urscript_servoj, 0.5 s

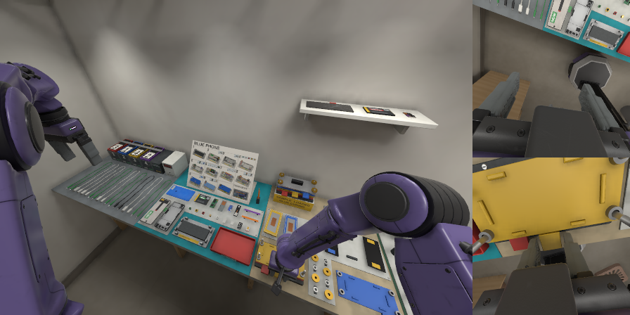R joints 118 -6 22 112 -63 -20 96, 379 -98 37, 0 0 -100, -15 -99 0, 38. L joints 154 6 -53 78 48 -98 -24, 416 569 468, 0 0 -100, 0 -100 0, 94. Torso joints 788. Base. Camera 135 19 765, 78 17 -60, 21 -98 0
servoj([2.0612, -0.1006, 0.3791, 1.9601, -1.0988, -0.3568, 1.6809]) # right
rq_move(151) # right
servoj([2.6800, 0.1092, -0.9330, 1.3552, 0.8300, -1.7107, -0.4254]) # left
rq_move(0) # left
set_torso([0.788])
set_base([0.000, 0.000, 0.0000])

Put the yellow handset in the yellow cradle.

servoj([2.2017, 0.0846, 0.4998, 2.0091, -0.9126, -0.5954, 1.5635]) # right
servoj([2.6782, 0.1100, -0.9319, 1.3527, 0.8306, -1.7118, -0.4235]) # left
set_base([0.000, 0.000, -0.0003])
